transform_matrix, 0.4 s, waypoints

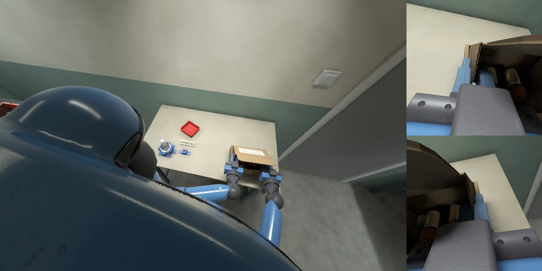R 544 -92 111, 89 37 -28, 38 -93 -1, 7. L 467 81 111, 88 35 -32, 37 -93 1, 16. Base. Camera 88 40 849, 45 31 -84, 57 -82 0
right matrix: 0.258 0.378 0.889 0.544 0.097 -0.926 0.366 -0.092 0.961 -0.008 -0.276 0.111; gripper: 0.007
left matrix: 0.296 0.371 0.880 0.467 0.124 -0.928 0.350 0.081 0.947 0.005 -0.321 0.111; gripper: 0.016
base: 0.000 0.000 0.000

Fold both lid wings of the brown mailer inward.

right matrix: 0.265 0.373 0.889 0.545 0.104 -0.928 0.359 -0.094 0.959 -0.003 -0.285 0.108; gripper: 0.000
left matrix: 0.452 0.412 0.791 0.420 0.426 -0.879 0.214 0.078 0.784 0.240 -0.573 0.123; gripper: 0.029
